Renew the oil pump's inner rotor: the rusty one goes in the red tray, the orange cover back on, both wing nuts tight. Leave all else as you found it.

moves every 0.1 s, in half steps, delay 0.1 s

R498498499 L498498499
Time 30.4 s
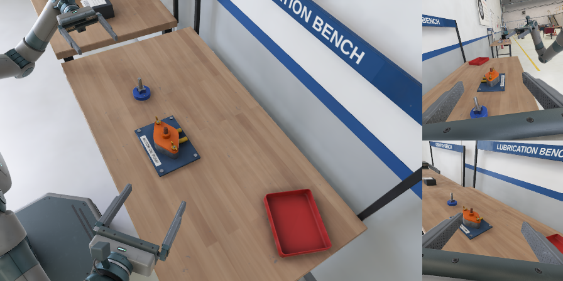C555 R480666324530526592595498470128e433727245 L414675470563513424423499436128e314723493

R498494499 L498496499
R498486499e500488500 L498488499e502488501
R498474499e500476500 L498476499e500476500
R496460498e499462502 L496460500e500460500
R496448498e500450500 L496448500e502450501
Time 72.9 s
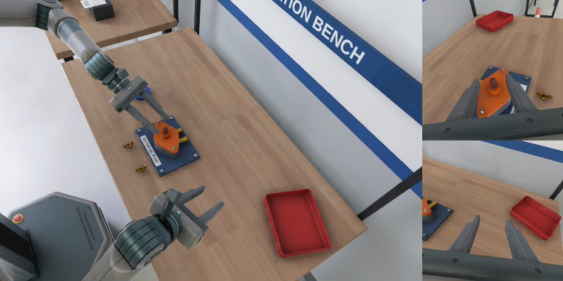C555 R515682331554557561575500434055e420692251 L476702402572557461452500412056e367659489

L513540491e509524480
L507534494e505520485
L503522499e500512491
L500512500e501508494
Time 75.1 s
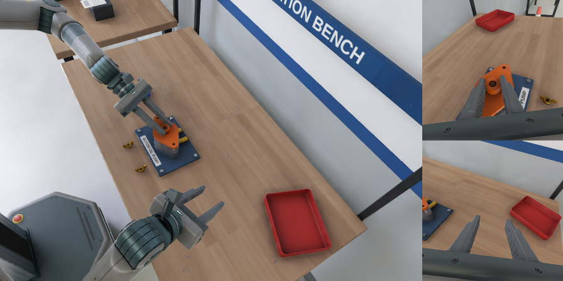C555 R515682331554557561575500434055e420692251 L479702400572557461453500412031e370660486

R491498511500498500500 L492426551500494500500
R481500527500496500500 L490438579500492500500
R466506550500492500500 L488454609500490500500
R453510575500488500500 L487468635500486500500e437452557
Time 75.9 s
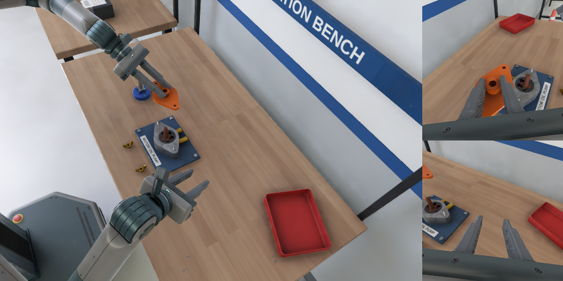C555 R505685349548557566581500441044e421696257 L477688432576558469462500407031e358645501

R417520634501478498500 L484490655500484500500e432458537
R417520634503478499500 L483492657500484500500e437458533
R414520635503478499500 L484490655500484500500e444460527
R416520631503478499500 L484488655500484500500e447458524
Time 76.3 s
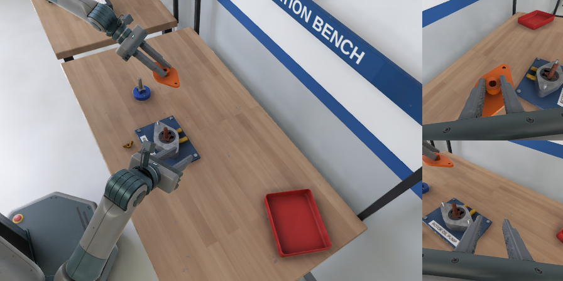C555 R492689370540557572587500451044e421701269 L475687457578558475470499404031e347638507

R419524626503478499500 L484490655501482498500e456462520
R426526614503480499500 L485490654501482498500
R440532593503484499500 L486490643501484498500
R455532570503488499500 L488490627503486499500
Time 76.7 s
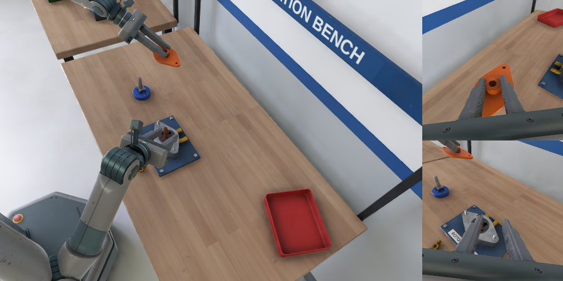C555 R480693390532556576592500461044e420706282 L473686481580557483479499402031e338631511

R472530542 L492492595
R485524519 L493494567502492501500
R493514506500498500500 L495494535
hold
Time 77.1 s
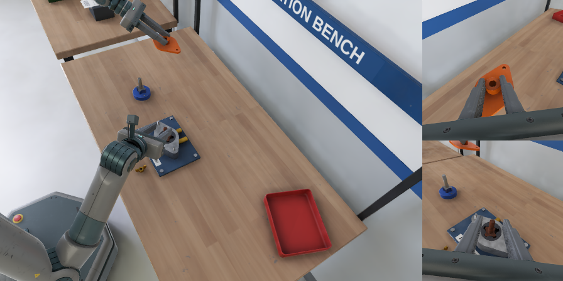C555 R475698398529555578594500465044e416709287 L472685498581558487485500401031e334628513

L498496504
hold
hold
hold
hold
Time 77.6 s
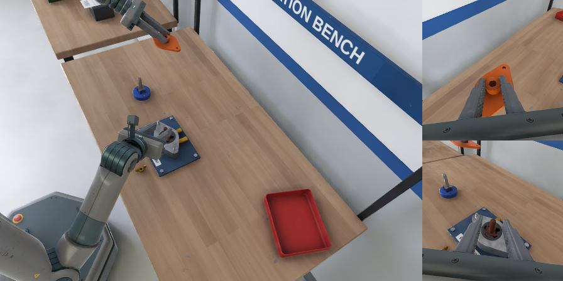C555 R475698398529556578594500466044e416709287 L472685499581558488485500401031e334628513

L498496495
R500498496 L500496491
R501500494
hold
L500496496
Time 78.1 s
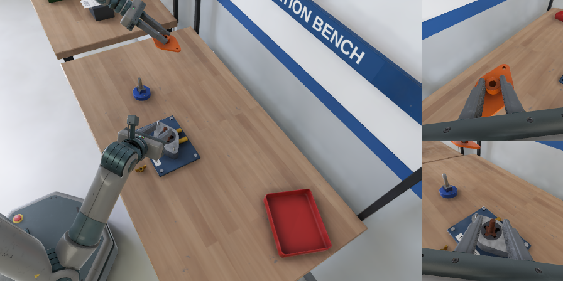C555 R476698398529555578594500466044e416709287 L472685498581558488485500401031e334628513

R499498497
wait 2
R501502503
R503506508
R506516516
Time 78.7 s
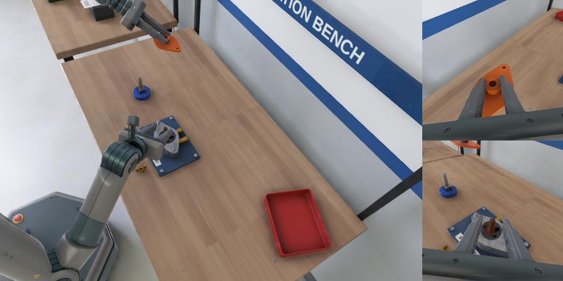C555 R476699398529556578594500466044e416709287 L472685498581558488485500401031e334628513

R508524521
R509532524
R507538523
R505538518
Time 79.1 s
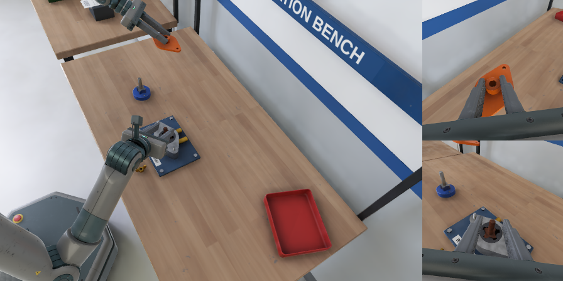C555 R477703401529556578594500466044e416709289 L472685498581558488485500401031e334628513

R502534510
R501524503
R500514500
R499506497
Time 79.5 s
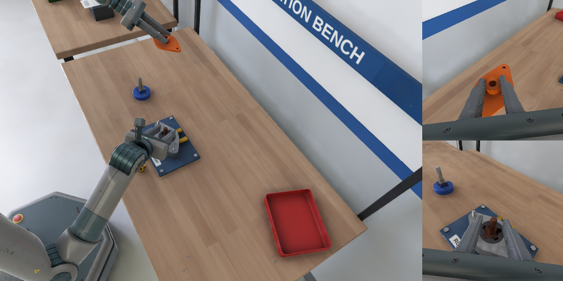C555 R478708403529555578594500466044e414710290 L472685498581558488485500401031e334628513

R499502497
hold
R499500497500500500460
R499498497502500501460
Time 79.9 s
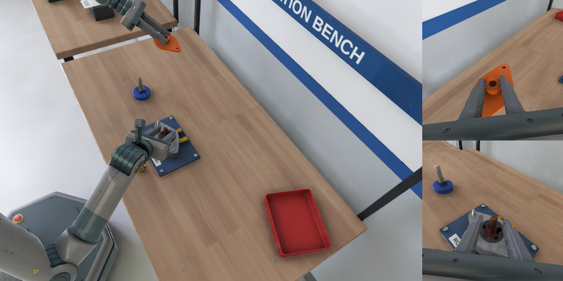C555 R478709403529556578594500466041e413710290 L472685498581558488485500401031e334628512

R499498497502500501460
hold
R499498497500500500500
hold
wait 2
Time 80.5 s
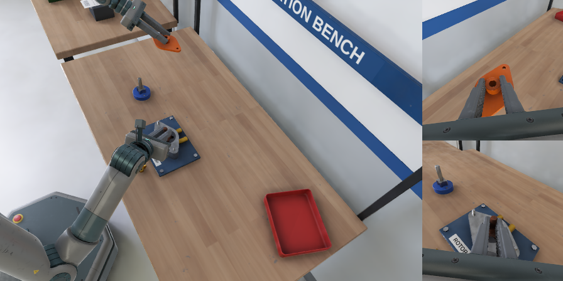C555 R478709403529555578594500466013e413710290 L472685498581558488485500401031e334628512

R499494497
R499490497
R499480497
R499470497e511496514
R499456497
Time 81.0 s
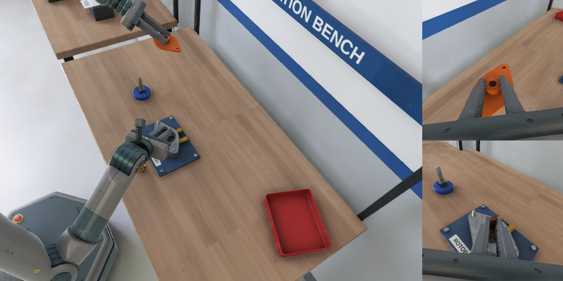C555 R478708403529556578594500466013e414710290 L472685498581558488485500401031e334628512

R499442497
R506432492500502500500
R517430486
R539440472500506500500
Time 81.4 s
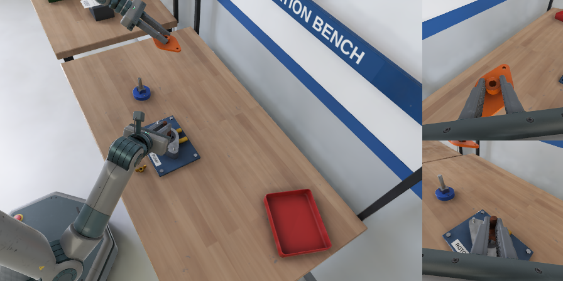C555 R478699403529556578594500465013e417709292 L472685498581558488485500401031e334628512

R562452456500510500500
R587466439500516500500
R606478427499518502500
R616484419500520500500e538474474
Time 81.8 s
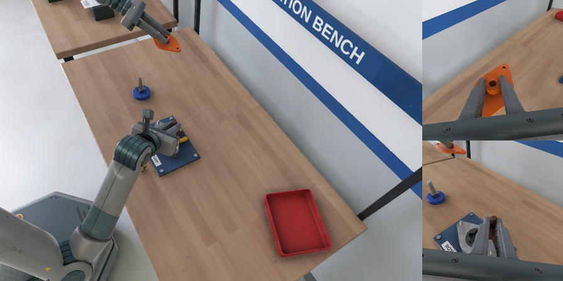C555 R489692396533556576592500460013e425706291 L472685498581558488485500401031e334628512

R622488415498522499500e538474475
R623490413498524499500e535474476
R623490413498524499500e537472477
R623492413500524500500e538472480
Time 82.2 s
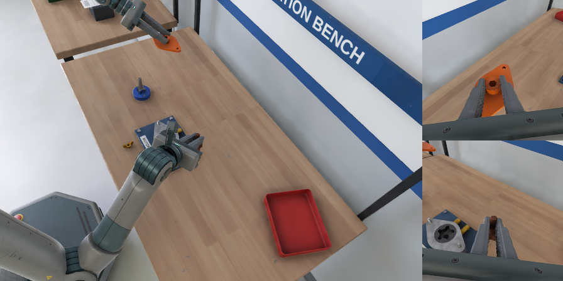C555 R508691383541557571586500450013e430701286 L472685498581558488485500401031e334628513

R623494413500522500500e536472483
R623498413500522500500
R623500413500522500500
R623502413498524499500
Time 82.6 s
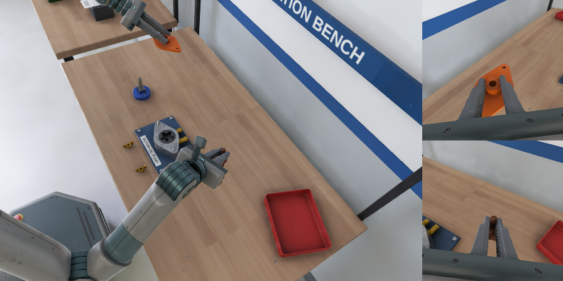C555 R530690368550557565579501438013e437696281 L472685498581558488485500401031e334628513

R623502413499524497500
R623502413499524497500e539470502
R623502413501522498500e540468505
R622504415501522498500e542466510
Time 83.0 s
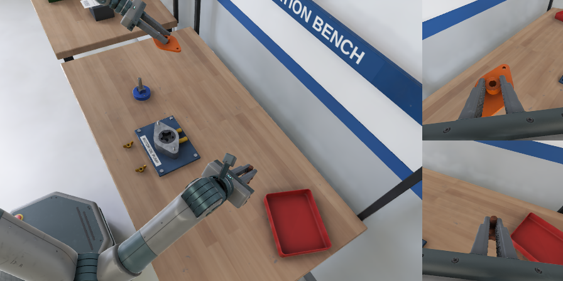C555 R548691356557557559572500430013e442692280 L472685498581558488485500401031e334628513

R620506414501522498500e543464511
R620512414501522498500
R615518416501522498500
R605524425501522498500
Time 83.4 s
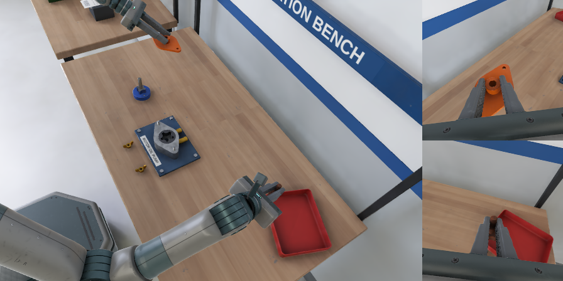C555 R567693343563557552563501423013e448686281 L472685498581558488485500401031e334628513

R589526435502520496500 L496496498499500497500
R566522451
R544516465499510497500
R524508480
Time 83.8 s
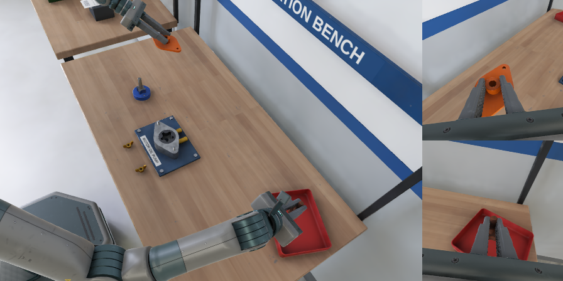C555 R582698332569556547556501417013e454681282 L472685498581557488485500401031e334628513

R509502489
R502498496
hold
hold
hold
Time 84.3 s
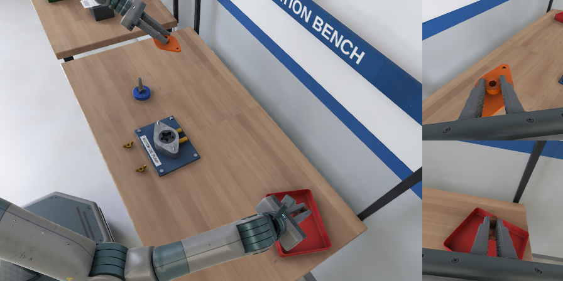C555 R584699331570556545554500416013e455680283 L472685498581557488485500401031e334628513

hold
hold
R495496502
hold
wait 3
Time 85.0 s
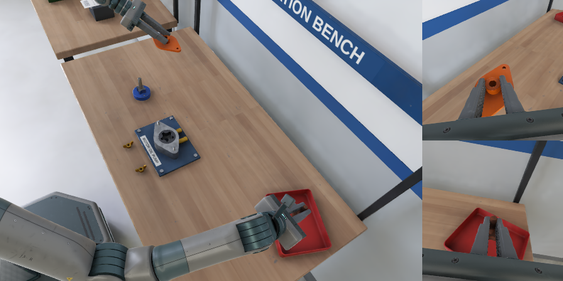C555 R584699331570556545554500416013e455680283 L472685498581557488485500401031e334628513

R499502502
R501510503
R503526503
R503540503e501508522
R503550503
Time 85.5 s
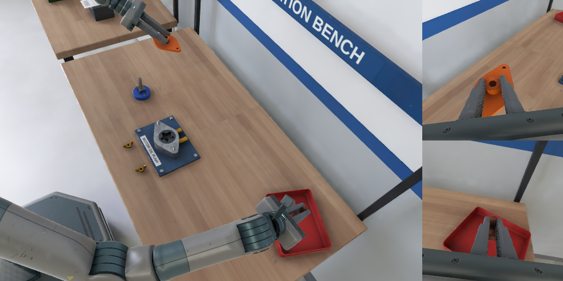C555 R585702332570556545554500416013e455680284 L472685498581557488485500401031e334628513

R501554503
R499546502
R498536499
R496522498
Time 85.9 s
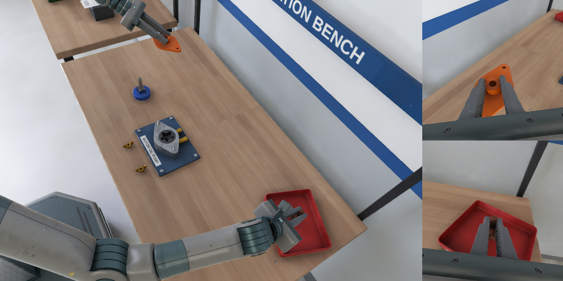C555 R585711332570556545554500416013e454682286 L472685498581557488485500401031e334628513

R496510498
hold
hold
hold
hold
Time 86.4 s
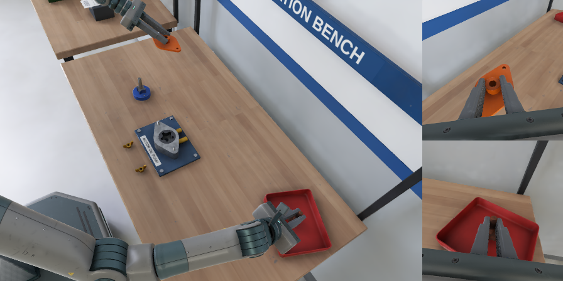C555 R585712332570555545554500416013e454683287 L472685498581557488485500401031e334628513

R497500501500500500533
hold
hold
hold
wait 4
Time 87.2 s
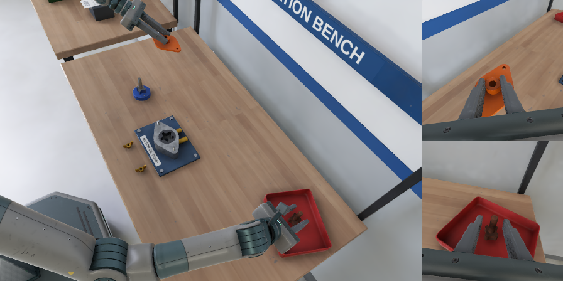C555 R585713332570556545554500416046e454683287 L472685498581557488485500401031e334628513

R495492498
R492486494
R486474492
R480458486
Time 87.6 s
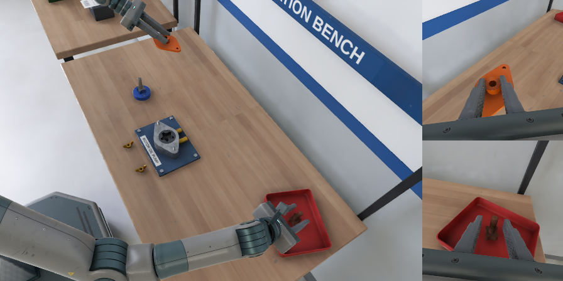C555 R585712332570556545554500416046e454683286 L472685498581557488485500401031e334628513

R470440489500498500500
R457428494499496502500
R444424512499492502500e488504477
R429432536497486503500e489506486
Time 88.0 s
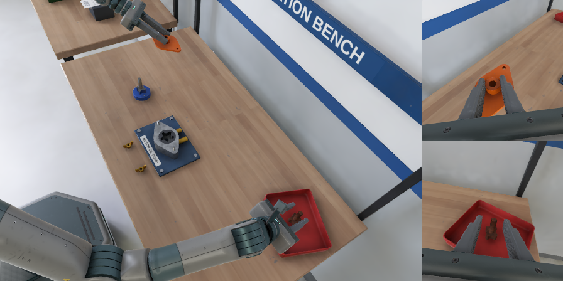C555 R581705331570556545555500416046e452683282 L472685498581557488485500401031e334628513

R415446562494478504500e488508492
R403460583493472506500e491508500
R396472598493470506500
R391480604493468506500
